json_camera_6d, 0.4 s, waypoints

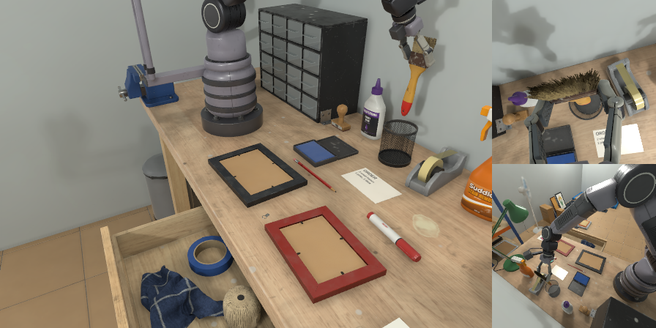R 388 -242 802, 55 55 63, 42 47 -78, 50. Camera 1392, -5 -85 -53
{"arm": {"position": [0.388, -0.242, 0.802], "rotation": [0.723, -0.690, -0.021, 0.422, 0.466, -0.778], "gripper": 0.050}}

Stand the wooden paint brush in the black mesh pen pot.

{"arm": {"position": [0.397, -0.184, 0.842], "rotation": [0.723, -0.691, -0.023, 0.422, 0.467, -0.777], "gripper": 0.038}}
